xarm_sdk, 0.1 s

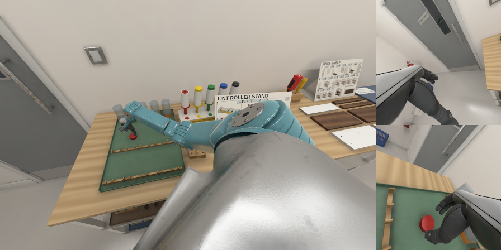R 621 -305 61, -1 0 -100, 100 -6 -1, 54, tips 15 12 124, 21 81 125, 5 81 126. L 458 334 529, 0 0 -100, -100 0 0, 96, tips 15 12 123, 21 -106 124, 4 -106 125. Base. Head -58 46. Camera 78 -68 618, 37 -59 -72, -85 -53 0
right.set_servo_cartesian([621.4, -304.8, 61.5, -179.2, -0.1, 86.7])
right.set_gripper_position(479)
right.move_thumb(15.3, 12.2, 124.0)
right.move_index(21.0, 81.1, 125.4)
right.move_middle(4.5, 81.4, 125.6)
left.set_servo_cartesian([458.3, 334.3, 529.1, -180.0, -0.1, -90.0])
left.set_gripper_position(850)
left.move_thumb(15.1, 12.0, 123.1)
left.move_index(21.2, -105.7, 124.2)
left.move_middle(4.1, -106.2, 125.3)
base.move(0.0, 0.0, 0.0)
head.move(-58.1, 45.8)

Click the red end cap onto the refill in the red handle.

right.set_servo_cartesian([624.1, -306.2, 44.1, -179.5, -0.4, 86.2])
right.set_gripper_position(482)
right.move_thumb(15.4, 11.9, 124.0)
right.move_index(21.1, 80.6, 125.4)
right.move_middle(4.4, 81.2, 125.5)
left.set_servo_cartesian([458.3, 334.4, 529.0, -180.0, -0.1, -90.0])
